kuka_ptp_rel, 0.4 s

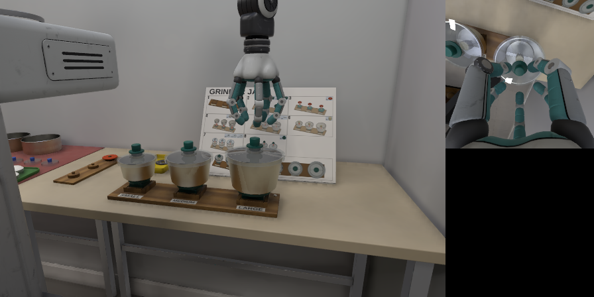R joints 36 31 114 0 36 94, 449 -282 227, 0 0 -100, -64 -77 0, 56, tips 0 -36 146, 34 -11 147, 21 29 147, -21 29 147, -34 -11 147. Torso joints 834. Base. Camera -237 -368 346, 93 23 -27, 24 -97 -1

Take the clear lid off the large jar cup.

PTP_REL {A1 0.25, A2 1.99, A3 0.05, A4 0.01, A5 -2.04, A6 -0.26}
GRIP(55.7)
